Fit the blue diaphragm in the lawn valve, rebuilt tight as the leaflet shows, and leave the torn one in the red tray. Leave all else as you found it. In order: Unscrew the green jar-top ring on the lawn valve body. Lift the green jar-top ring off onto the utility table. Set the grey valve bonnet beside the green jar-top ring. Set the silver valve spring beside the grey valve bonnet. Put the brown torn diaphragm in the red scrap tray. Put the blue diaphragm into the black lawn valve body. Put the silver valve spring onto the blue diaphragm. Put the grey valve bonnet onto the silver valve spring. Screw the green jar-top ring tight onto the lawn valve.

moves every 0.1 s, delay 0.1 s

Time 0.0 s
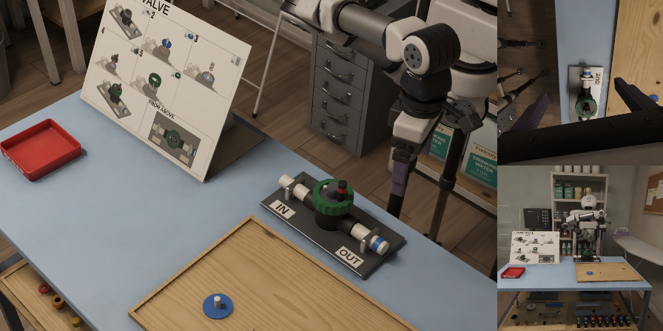C543 R569703458502600494449496414110e530671538

hold
R500498500
R500494500e500494500
R500488500e500487500
R500481500e500481500
R500476500e500478500
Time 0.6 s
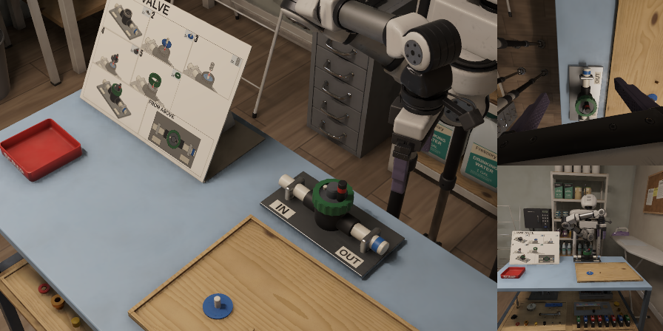C543 R569700458502600494449496414110e530668538

R500471500e501475499
R500474500e501475500
R500477500e500477500
R500478500e500477500
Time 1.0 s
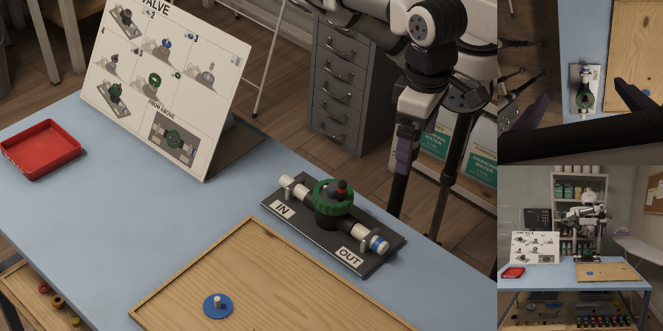C543 R569689458502600494449496414110e531659538

R500476500e500477500
R500478500e500478500
R500478500e500479500
R500480500e500479500
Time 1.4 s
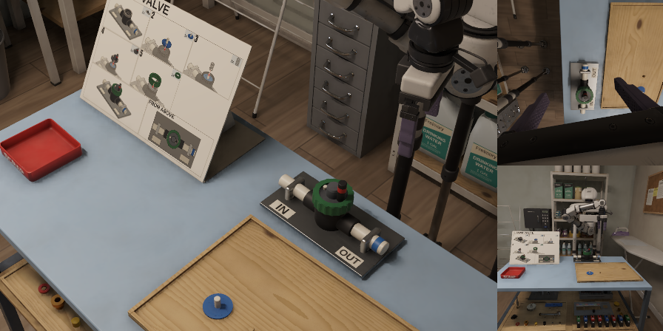C543 R569680458502600494449496414110e531650538

R500479500e500478500
R500479500e500478500
R500479500e500479500
R500479500e500479500
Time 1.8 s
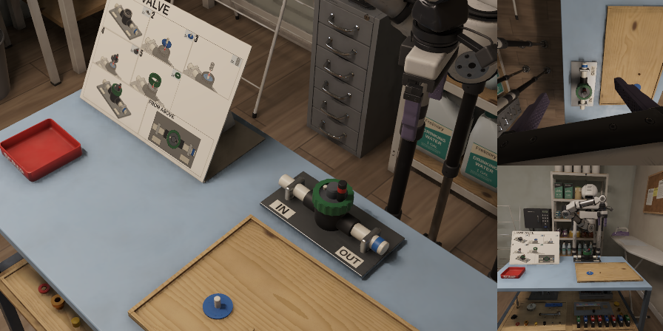C543 R569672458502600494449496414110e531641538

R500479500e500479500
R500479500e500479500
R500480500e500479500
R500483500e499480500
